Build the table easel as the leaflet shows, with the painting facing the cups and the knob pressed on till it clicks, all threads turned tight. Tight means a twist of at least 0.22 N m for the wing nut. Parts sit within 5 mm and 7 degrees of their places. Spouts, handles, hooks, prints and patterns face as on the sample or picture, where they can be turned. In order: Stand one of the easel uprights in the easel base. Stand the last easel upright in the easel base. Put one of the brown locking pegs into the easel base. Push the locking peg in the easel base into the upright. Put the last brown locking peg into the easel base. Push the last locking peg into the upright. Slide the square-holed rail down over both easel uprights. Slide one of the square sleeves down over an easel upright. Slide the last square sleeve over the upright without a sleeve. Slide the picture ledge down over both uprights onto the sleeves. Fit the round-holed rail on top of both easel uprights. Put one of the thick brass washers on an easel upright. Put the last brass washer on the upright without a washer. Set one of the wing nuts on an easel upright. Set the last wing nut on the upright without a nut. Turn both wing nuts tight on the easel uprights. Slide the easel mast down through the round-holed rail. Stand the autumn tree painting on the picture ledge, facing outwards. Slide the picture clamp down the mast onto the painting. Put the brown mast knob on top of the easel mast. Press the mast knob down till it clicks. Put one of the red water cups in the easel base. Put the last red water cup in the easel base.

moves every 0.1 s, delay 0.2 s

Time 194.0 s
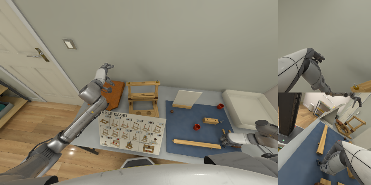C552 R651697291500600500405500531000t517541635i517559636m506547580r489543572e649578242 L456614377530572563513562423104t509510633i525388635m506387635r489387631e395630262

R499493499t501510497i501495497r500500497
R498486501500501500500t501514497i501492497m500500497r500500497
R489478509498502500500t501511497i501490497m500500497r500500497e505478507
R479471519496502501500t501509498i502488497m500500497r500500497e506473515
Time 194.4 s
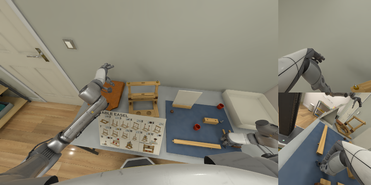C552 R650696291500600500405500531000t517542634i518558635m507547576r489543569e650575242 L456614377530572563513562423104t509510633i525388635m506387635r489387631e395630262

R467467528496501501500t500509497i502487496m500500497r500500497
R459467534496501502500t500510497m500500497r500501497
R455467537496501502500t501511496m500500497r500501497
R453468537496501502500t501512496i502488496m500500497r500501497
